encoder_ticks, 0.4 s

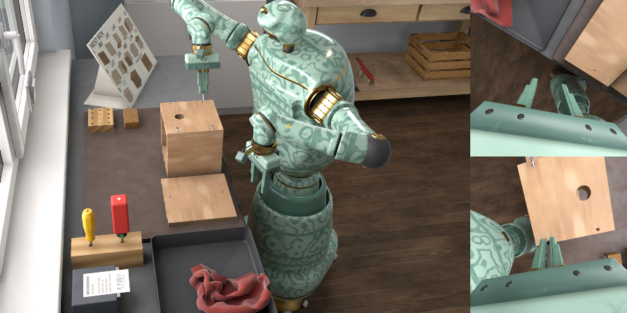R joints 140 47 -96 131 144 -85 35, 376 -103 249, 9 30 -95, 96 -29 0, 6. L joints 144 73 -116 122 145 -117 86, 419 344 186, 0 0 -100, 0 -100 0, 44. Torso joints 218. Base. Camera 1152 1381 1215, -42 -68 -59, -87 49 6
3639,2580,961,3538,3683,1078,2449,6,3686,2879,730,3431,3702,716,3025,44,218,0,0,2048

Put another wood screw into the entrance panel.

3635,2583,960,3544,3677,1081,2450,0,3686,2879,730,3431,3702,716,3025,44,218,0,0,2048
